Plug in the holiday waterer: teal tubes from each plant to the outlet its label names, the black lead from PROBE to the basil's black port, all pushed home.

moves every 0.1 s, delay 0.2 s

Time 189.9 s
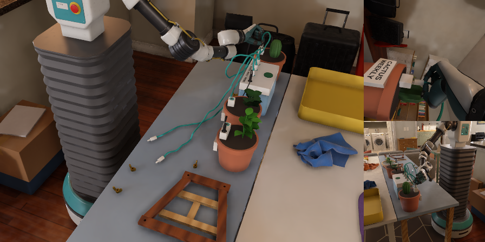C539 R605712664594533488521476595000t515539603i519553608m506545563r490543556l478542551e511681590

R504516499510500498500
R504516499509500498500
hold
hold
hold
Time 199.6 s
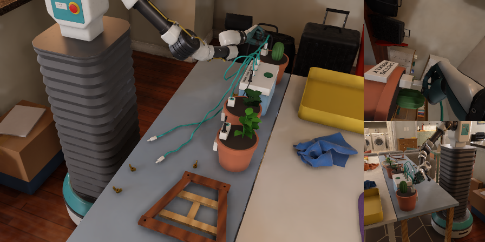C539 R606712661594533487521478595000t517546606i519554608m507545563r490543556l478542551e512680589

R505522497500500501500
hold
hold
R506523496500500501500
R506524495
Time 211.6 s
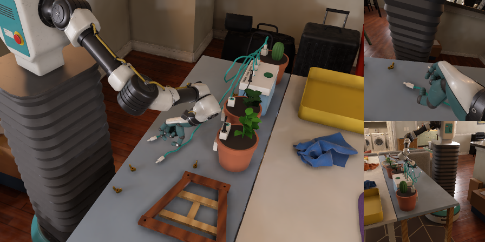C539 R492745516472591468425500566015t517526606i517568608m506544574r490540566l478540559e475664480

hold
R505505500
hold
hold
R504504500
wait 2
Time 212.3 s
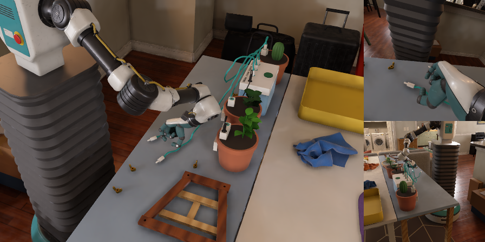C539 R492745516472591469426500567015t517526606i517568608m506544574r490540566l478540559e475663479

hold
R499509495
R493515489
R488522485500499500500
R488527485
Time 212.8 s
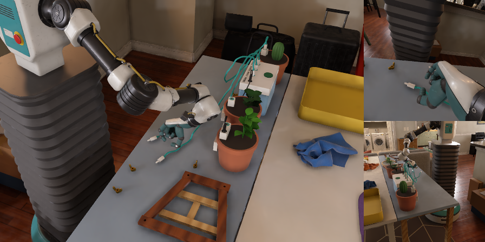C539 R490746514472591469426500567015t517526606i517568608m506544574r490540566l478540559e475662477

R494530490500500500500
R501527496
R504521500
R504515500
R504511500
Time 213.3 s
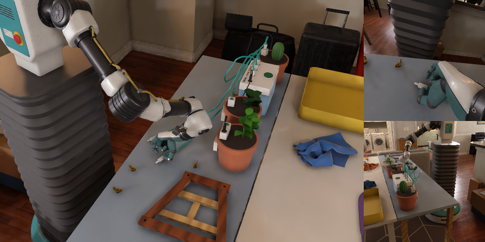C539 R485757509472591469425500567015t517526606i517568608m506544574r490540566l478540559e468672479

R505509500
hold
hold
hold
Rt500505500i501495500
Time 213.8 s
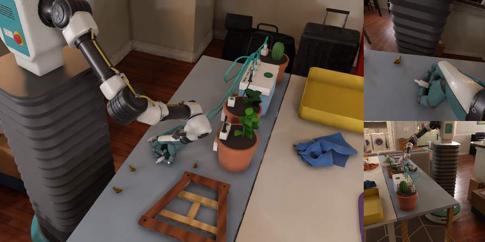C539 R485760509472591469425500566015t517526606i517568608m506544574r490540566l478540559e467674481

hold
Ri501495500
Ri500495500
Ri500495500
Rt500502500i500495500
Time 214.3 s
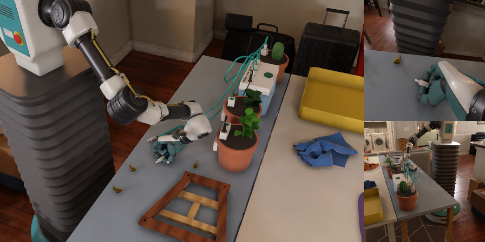C539 R485760509472591469425500566008t518530606i518563608m506544574r490540566l478540559e467674481

Rt500503500i501495500
Rt500501500i501495500
Rt500504498i501495497r500500499
Rt502517491i503484490m500500498r500500497l501500498
Rt503527483i505477481m501500497
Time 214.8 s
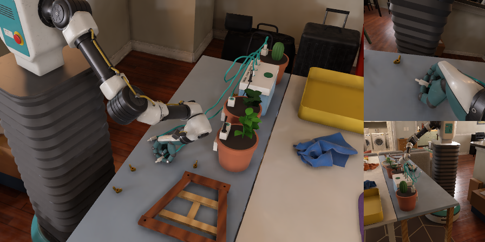C539 R485760509472591469425500566004t518532607i519557609m506544574r490540566l478540559e467674481

Rt502522487i504480486r500500497l501501497
Rt502518491i503484490m500500497r500500497
Rt502514493i503487492m500500497r500500497l501500498
Rm500500497r500500497l500500498
Rm500500497r500500497l500500498
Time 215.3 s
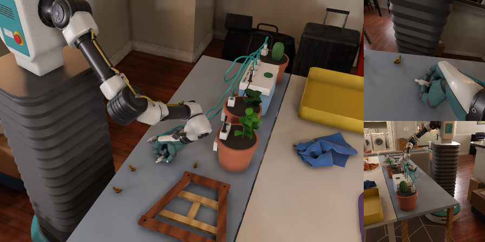C539 R485760509472591469425500566001t517534606i519556608m506544570r490540562l479540556e467674481

hold
Rm500500497r500501497l500501498
hold
Rm500500497l500501498
hold
R505504500m500501498r500501499
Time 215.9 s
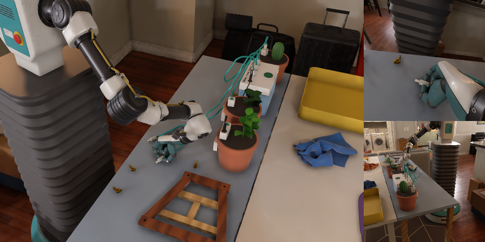C539 R485760509472591469425500566001t517534606i518557608m507544565r490541557l478541552e467674481

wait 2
Rr499502499
hold
R506499500
R508492500499500499500
R512483502496499495500
R516478507494498491500
R518485515493498487500
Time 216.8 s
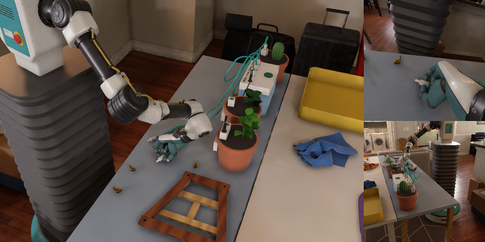C539 R486757509473591468425502566001t517534606i518556608m507545562r490543556l478542551e470669478

R520496520492499484500
R523501523493501482500
R525501524494502481500
R526500524496502481500
R526498524497503480500t502515492i503485491
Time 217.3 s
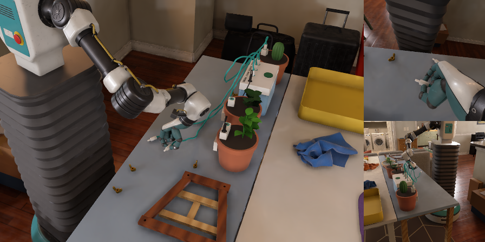C539 R495750517497590456429529563001t517534606i518556608m507545562r490543556l478542551e471666477

R524496524499505480500t502514493i503486492
R523494525500505480500
R522492525501506481500t502515492i503485491
R522490524502506481500
R520489521504506481500
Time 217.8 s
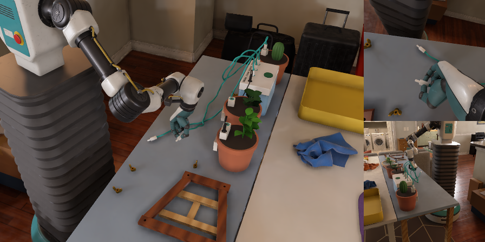C539 R507746529524584452448553567001t517534606i519556608m507545562r490543556l478542551e468672479

R518489520505506482500t503514493i503486492
R516488518506506482500
R515488516507506482500t503515491i503485490
R513489513508505483500
R512490510509504483500t503514492i503486491
